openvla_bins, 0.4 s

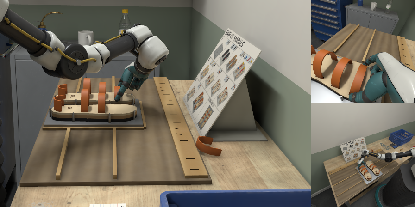R -120 -31 1707, -48 84 24, -7 -31 95, 54, tips 21 -1 124, 18 92 126, 7 45 62, -10 43 56, -22 42 51. Base. Camera 525, 3 -96 -29

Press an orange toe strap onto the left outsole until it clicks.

132 113 129 131 128 127 103 128 128 128 128 128 128 128 128 128 128 128 128 128 128 128 128 128 128
